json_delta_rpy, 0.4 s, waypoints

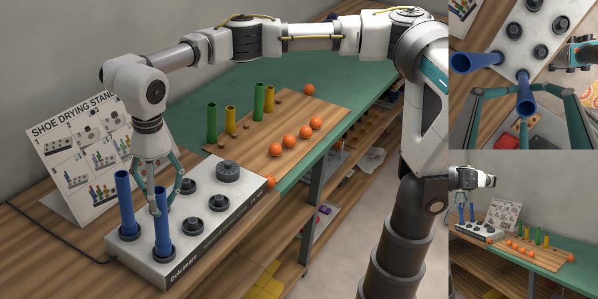R 627 -1 1039, -3 4 -100, -80 60 4, 26, tips 0 -15 199, 17 11 199, -19 13 199. Base. Camera 578 773 1742, -10 -80 -58, -99 12 1

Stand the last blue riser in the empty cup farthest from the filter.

{"arm": {"position": {"x": -0.5, "y": 0.4, "z": -11.6}, "grip": 0.06, "thumb": {"thumb_x": -1.0, "thumb_y": 13.1, "thumb_z": -4.0}, "index": {"index_x": -26.2, "index_y": -10.2, "index_z": -9.3}, "middle": {"middle_x": 27.8, "middle_y": -13.0, "middle_z": -11.0}}, "base": {"forward": 0.0, "left": -0.1, "turn_left": 0.0}}
